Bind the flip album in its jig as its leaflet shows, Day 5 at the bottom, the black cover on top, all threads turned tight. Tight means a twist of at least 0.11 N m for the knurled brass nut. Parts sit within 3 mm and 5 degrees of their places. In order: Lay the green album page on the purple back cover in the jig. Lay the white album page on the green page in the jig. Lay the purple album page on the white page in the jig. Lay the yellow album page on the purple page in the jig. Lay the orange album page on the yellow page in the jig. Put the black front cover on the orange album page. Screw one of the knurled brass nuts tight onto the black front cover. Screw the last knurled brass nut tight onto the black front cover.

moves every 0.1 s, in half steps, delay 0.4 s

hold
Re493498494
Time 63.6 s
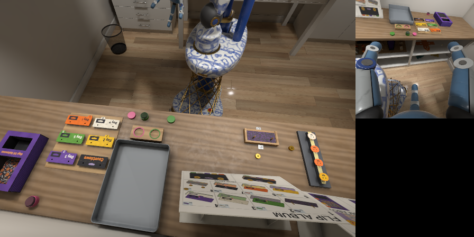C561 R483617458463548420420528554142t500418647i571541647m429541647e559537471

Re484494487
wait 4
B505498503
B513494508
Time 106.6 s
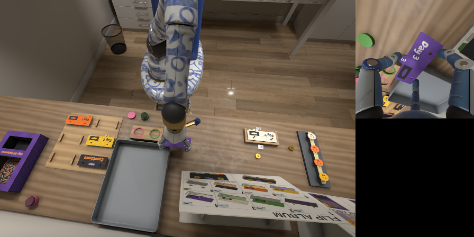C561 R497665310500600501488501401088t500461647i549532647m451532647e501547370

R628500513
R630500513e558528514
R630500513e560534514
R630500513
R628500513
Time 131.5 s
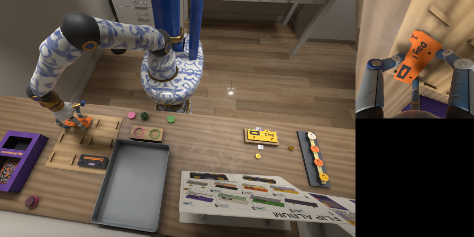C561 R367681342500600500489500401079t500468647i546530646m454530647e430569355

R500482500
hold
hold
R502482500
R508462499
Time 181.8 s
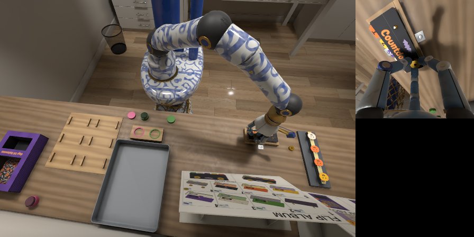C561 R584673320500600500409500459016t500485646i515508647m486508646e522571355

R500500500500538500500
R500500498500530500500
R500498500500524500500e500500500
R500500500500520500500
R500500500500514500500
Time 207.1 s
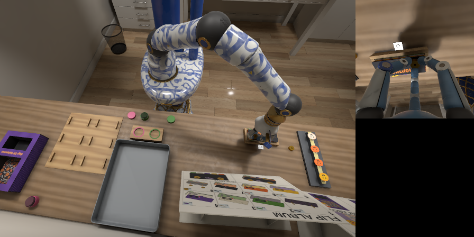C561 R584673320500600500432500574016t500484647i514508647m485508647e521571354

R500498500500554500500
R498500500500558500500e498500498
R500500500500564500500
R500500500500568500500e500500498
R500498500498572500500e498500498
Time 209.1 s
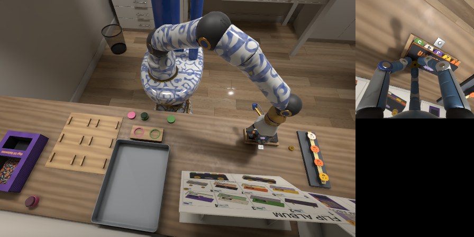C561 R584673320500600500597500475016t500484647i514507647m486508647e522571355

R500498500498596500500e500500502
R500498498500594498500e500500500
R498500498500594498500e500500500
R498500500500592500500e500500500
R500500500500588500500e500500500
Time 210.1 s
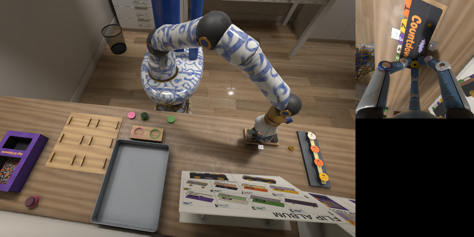C561 R584673320500600500452500412016t500484647i515507647m486508646e522571355

R498498500498566500500t500507497m507495497e500500500
R500500500498560500500
R500500500500556500500e500500502
R500500500500550500500
R498500500500544500500e498498498
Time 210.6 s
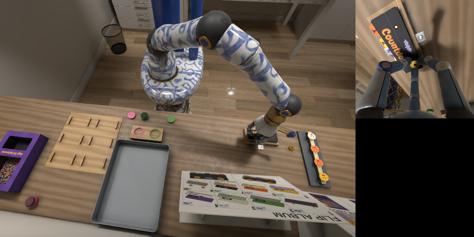C561 R584673320500600500408500461016t500484647i515507647m486508646e522571355

R498498500500538500500
R500498500500534500500e498500498
R500498500498528500500
R500500500500522500500
R500500500500516500500
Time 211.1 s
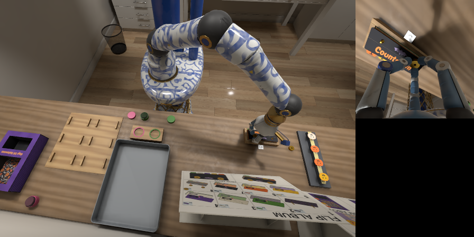C561 R584673320500600500400500506016t500484647i514507647m486508647e522570355

R500498500500510500500
hold
hold
Rm507495496
Rt500503498i496498498m503498498
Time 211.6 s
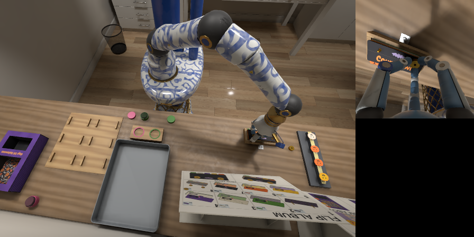C561 R584673320500600500404500527016t500484647i514507647m485508647e523570356

Rt500499500i501500500m500500501
Rm499500500
Rt500498500i501501500m499501500
Rt500498500i502501500m498501500
Rt500497500i503502500m497502500
Rt500495500i504503500m496502500
Rm497502499
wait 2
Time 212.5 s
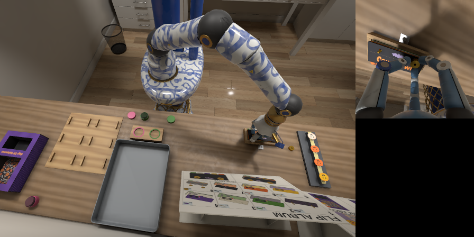C561 R584673320500600500404500528022t500481647i517509647m483509647e523570356

R498498500
hold
Re505498508
hold
hold
hold
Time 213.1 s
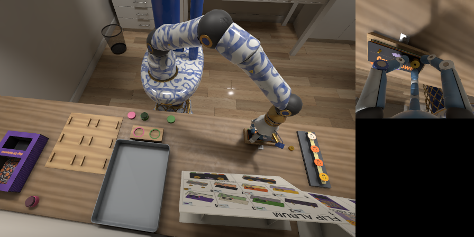C561 R584673320500600500404500528030t500477647i520511647m480511647e523570356

hold
R500500500500496500500
R500500500500490500500
R500500500500480500500
R500498502500468500500e500498502
R500498500500458500500
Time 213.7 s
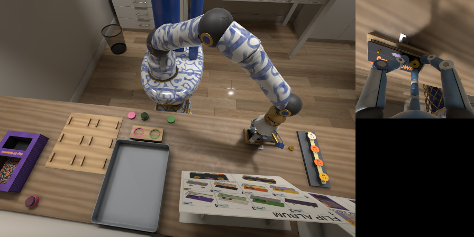C561 R584673320500600500404500528030t500477647i520511647m480511647e523570357

R500500500500450500500e502500502
R500500500500440500500
R500500500500432500500e502498502
R498500500500424500500e502498504
R500500500502418500500e502500502
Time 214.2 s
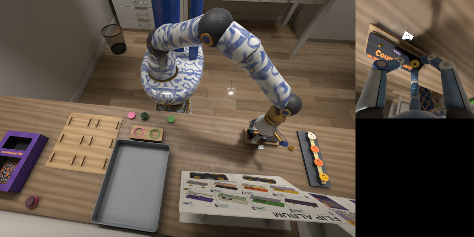C561 R584672320500600500400500506030t500477647i520511647m480512647e523570357

R500498500502412500500
R500498500500410500500e500500500
R498500500500408500500e502500504
R500500500500406502500e502500504
R500500500500406502500e502500500
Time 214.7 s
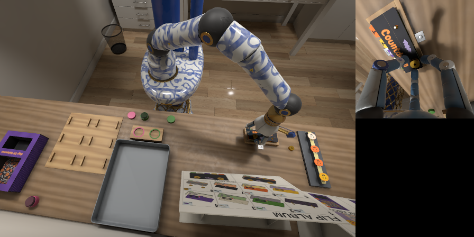C561 R584673320500600500421500439030t500477647i520511647m480512647e523570356

R500500500500408500500e500500500
R500500500502410500500e498500500
R500498500502414500500
R500498500500422500500e500500500
R498500500500428500500
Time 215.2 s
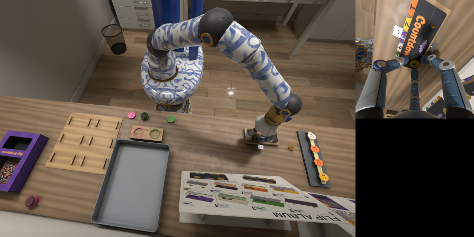C561 R584673320500600500493500400030t500477647i520511647m480512647e523570357

R500500500500436500500e502500504
R500500500500444502500
R500498500500454502500e504500502
R500498500500464500500
R500500500500474500500
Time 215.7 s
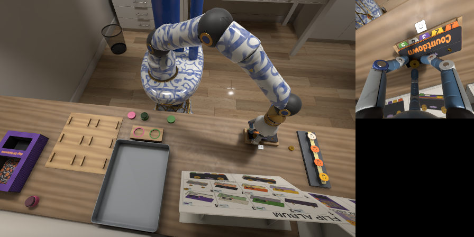C561 R584673320500600500561500420030t500477647i520511647m480512647e523570357

R500500502500486500500
R500500500500494500500
hold
hold
hold
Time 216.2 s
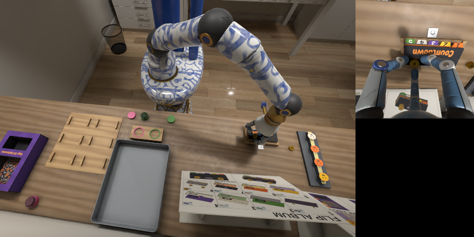C561 R584672320500600500583500444030t500477647i520511647m480512647e523570357

R498500500t500505500i495497500m504498500
hold
R498500500t500505500i495497500m504498500
Rt500505500i494497499m504497500
Rt500505500i497498499m504497500
R500500500t500503500i499500499m504497500
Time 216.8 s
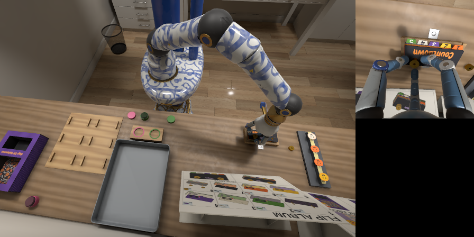C561 R584673320500600500585500447026t500479647i518510647m481511647e523570356

R500502500t500502499i496498498m502499499
Rt500506497i491495496m506497496
hold
Ri492496497m506497497
Ri493496497
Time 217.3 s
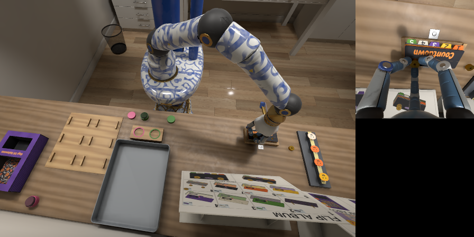C561 R584673320500600500585500447018t500483647i516509647m485508647e523570356

Rt500505498
hold
R500500500500504500500
R500500500500510500500
R500500500500520500500
R500500500500532500500
R500500500500542500500e502500502
R500500500500552500500
R498500500500562500500e498500498
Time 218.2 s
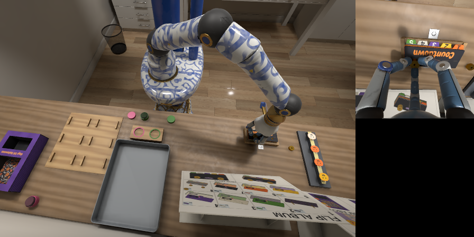C561 R584673320500600500582500442017t500484647i515508647m486509646e523570357

R498500500498572500500e496500498
R498502500498578498500t500506497i491496496m506495497
R500500500500584498500t500507497i490496496m507495497e500500500
R500500500500588500500i489496495m507494496e498502496
R500500498500592500500i490495495e500502496
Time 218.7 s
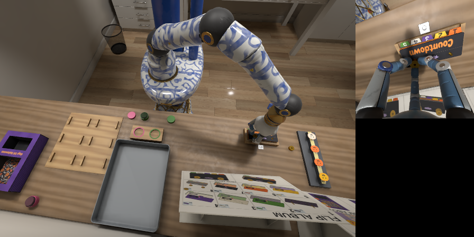C561 R584673320500600500553500415017t500484647i515508647m486509646e524570357

R498500500500594500500e500500500
R498500500500596500500e500500500
R498500500498594500500e500500500
R498500500498590500500
R498500500500584498500e500498502
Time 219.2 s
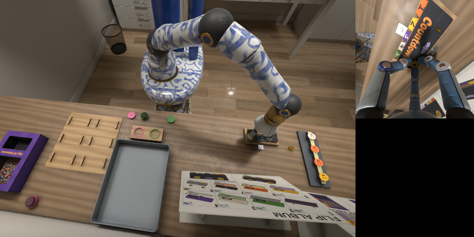C561 R584673320500600500471500404016t500484647i514508647m486508646e523570357

R500500500500580500500e498502496
R500500500500572500500
R500500500498564500500e500500500
R498500500498556500500
R498500500500546500500t500505498i492498497m504496498e500500498
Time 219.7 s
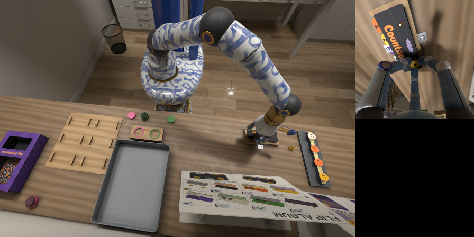C561 R584673320500600500411500455016t500484647i515508647m486508646e523570357

R500500500500534500500t500506497m505496498
R500500500500522500500t500505497i492499497m504496498
R500500500500510500500
hold
Rt500506498i491498497m505494497
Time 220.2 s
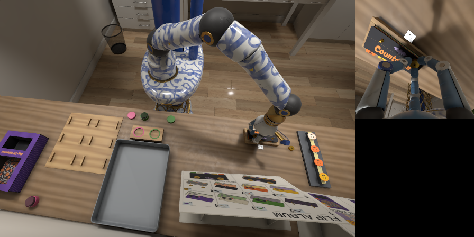C561 R584673320500600500400500504017t500484647i515508647m486508646e524570357

Ri491497496m506494496
Rt500507497i491496496m507493496
Rt500504498i495498498m504496498
Rt500500499i500499500m501500500
Rt500499500i501500500m499501500
Rt500498500i502501500m498501500
Rt500498500m498501500
Rt500497500i502502500m497501500
Rt500496500i504503500m496502500
hold
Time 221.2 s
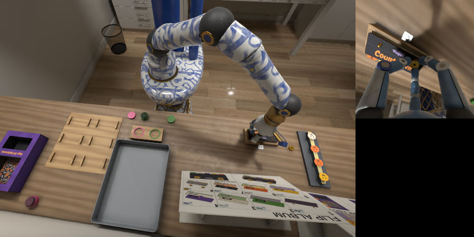C561 R584673320500600500401500511020t500482647i516509647m484510647e524570358

Ri503501500
Rt500499500m499500500
R498498500t500499500
hold
R500498500
hold
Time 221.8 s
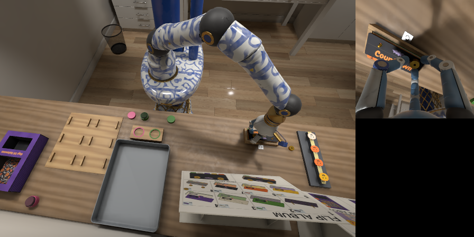C561 R584673320500600500401500511029t500478647i520512647m480512647e524570358

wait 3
R500498500500498500500
R500498500500494500500
R500500500500488500500
R498500502500480500500
R498500500500474500500
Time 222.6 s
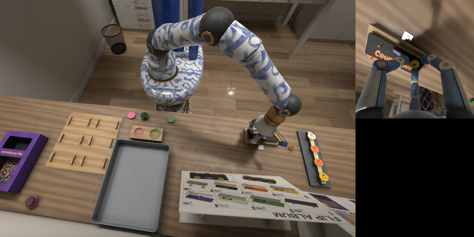C561 R584673320500600500401500511030t500477647i520512647m480512647e524570358

R500498500500468500500
R500500500500462500500e502500502
R500500500500456500500
R500500500500450500500e502500502
R500500498500446500500
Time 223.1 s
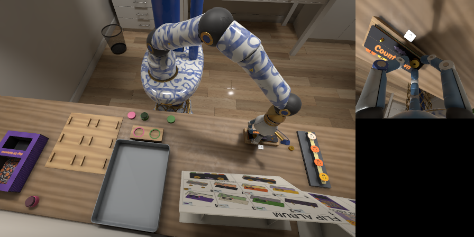C561 R583673320500600500400500491030t500477647i520512647m480512647e523570357

R500498502500442500500e500500502
R498498500502436500500e502500502
R500500500502430500500
R500500500500426500500e500500498
R500500500500424500500e502500502
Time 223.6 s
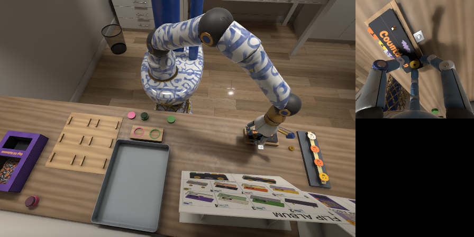C561 R584673320500600500412500452030t500477647i520512647m480512647e523570357

R500498502500420500500
R498500500500416502500e500502500
R498500500500412502500e504500504
R502498500500410500500e502500502
R500498498500406500500e500500500
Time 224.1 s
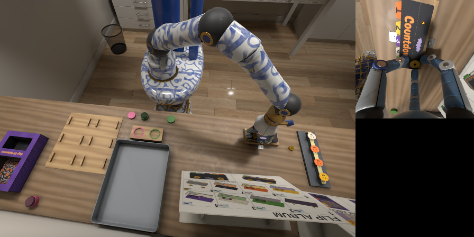C561 R584673320500600500459500409030t500477647i520512647m480512647e523570357

R498500498502404500500e500500500
R500500502502404502500
R500500500500404502500e500502498
R500500500500402500500e502500502
R500500502500400500500e502498504
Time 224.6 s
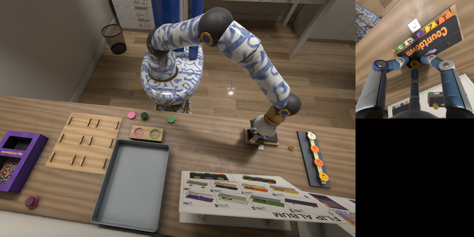C561 R583673320500600500547500412030t500477647i520512647m480512647e523570357

R500500500500402500500e500500500
R500500500500402500500e500500500
R500498500502402502500e500500500
R500498500500404502500e502500500
R500500500500406500500e500500500
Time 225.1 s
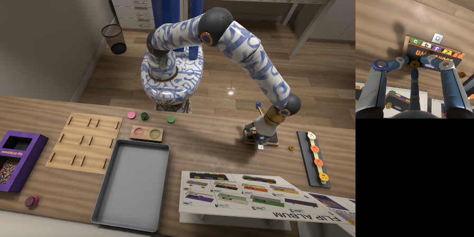C561 R583673320500600500598500481030t500477647i520512647m480512647e523570357

R500500500500408500500e500500500
R500498500500412500500e500500500
R500500500500414500500e500500500
R498500500500416502500e500502500
R498500500500420502500e500500500
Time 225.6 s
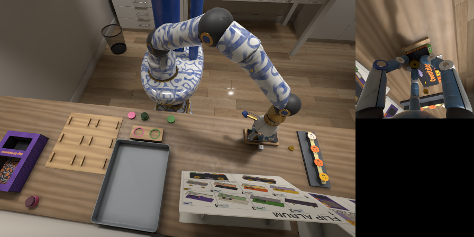C561 R584673320500600500583500556030t500477647i520512647m480512647e523570357

R500500502502426500500e500500500
R500500500502428500500
R500498500500432500500e500500500
R500498500500438500500
R500498500500444500500e502498504
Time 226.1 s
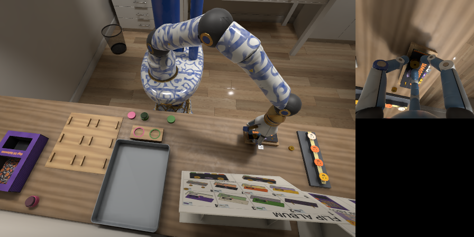C561 R583673320500600500516500599030t500477647i520512647m480512647e523570357

R500500498500450500500
R500500500500454500500e502498504
R500500502500460500500
R500500500500466500500
R498500500500472500500e500500502
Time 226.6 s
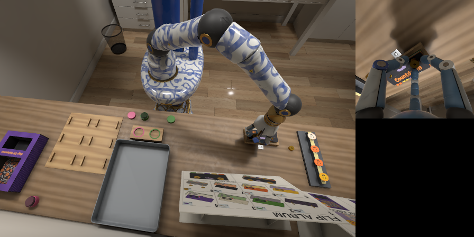C561 R584673320500600500462500592030t500477647i520512647m480512647e523570356

R498500500500478500500
R500498500500484500500
R500498500500490500500
R500500500
hold
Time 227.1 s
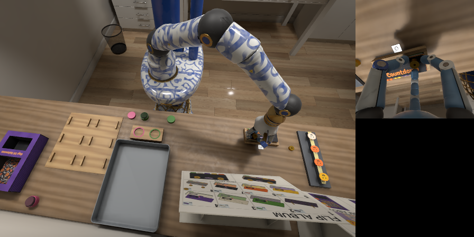C561 R583673320500600500436500577030t500477647i520512647m480512647e523570357

hold
Rt500501500i498499499m501499500
Rt500505500i495497499m504497500
hold
Rt500505500i496498500m504498500
Rt500505500i496498500m505498500
Rt500505500i496498500m505498500
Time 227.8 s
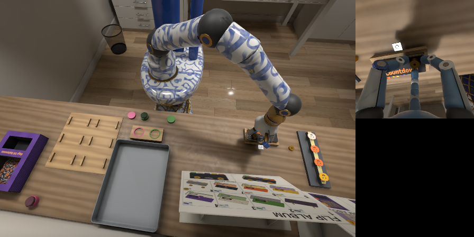C561 R584673320500600500433500574029t500477647i519511647m481511647e523570356

Rt500501500i499499500m501499500
R500500500t500506496i492495495m508495495
Rt500512494i485491491m515491491
Rt500515492i481489488m519489488
hold
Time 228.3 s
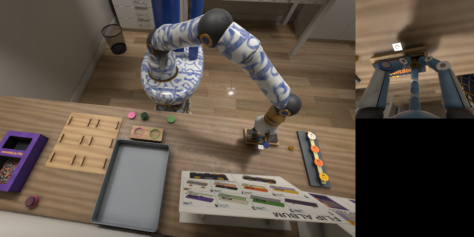C561 R584673320500600500433500574018t500483647i515509647m485509648e523570356

hold
Ri484490490m517490490
Rt500510495i489492493m512492493
hold
hold
R500500500
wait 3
R500500500500504500500
R500500500500516500500
R500500500500534500500
R500500500500554500500e500500500
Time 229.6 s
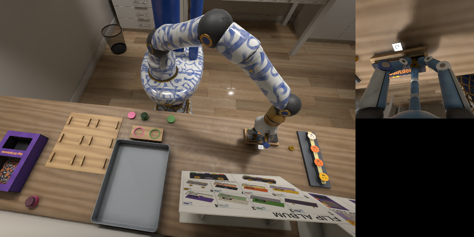C561 R584673320500600500433500574016t500484646i514508646m486508646e523570356

R500500500500570500500e498500496
R498500498500578500500i487494493m509490493e498500498
R500500500500576500500e500500500
R500498500500566500500i486495493m509489493
R500498500500550500500t500511495i485495493m510488493e498500500
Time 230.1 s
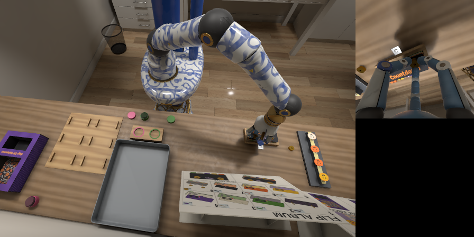C561 R584673320500600500464500593016t500484646i515507646m488509646e523570357

R498500500498530500500i486496494m508488494
R498500498i485495493m509488493
R500500500500504500500t500513494i484494492m511486492
Rt500514493i483492491m513486491
Rt500515492i482492490m514486490
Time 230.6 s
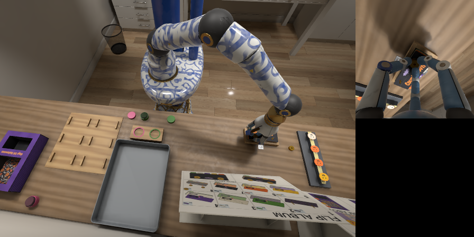C561 R584673320500600500515500599015t500484646i514507646m488509646e523570357

Ri482491490
R500500500500508500500
R500498500500528500500e498500496
R500498500500550500500
R500500498500564500500e498500498
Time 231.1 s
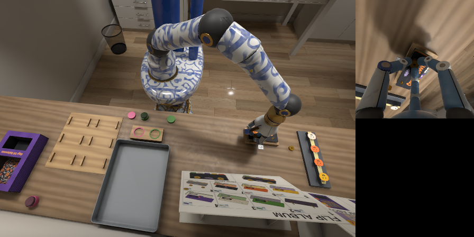C561 R584673320500600500517500599015t500484646i513508646m487508646e523570357

R500500500500566500500t500510495i488495494m508488494
R500498498500556500500e496500498
R500498500500536500500t500512495i486494493m510486493
R498500500500518500500t500514493i484493491m511485491
Rt500515492i482492490m513484490
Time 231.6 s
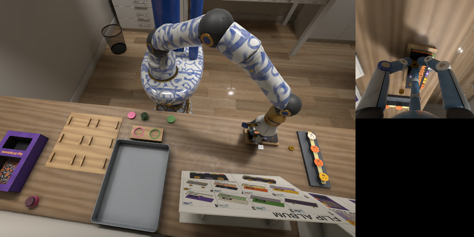C561 R584673320500600500556500583015t500484646i514507646m487509646e523570357

hold
hold
R500498500500504500500m513483490
R500498498500516500500
R498500498498536500500e496500498
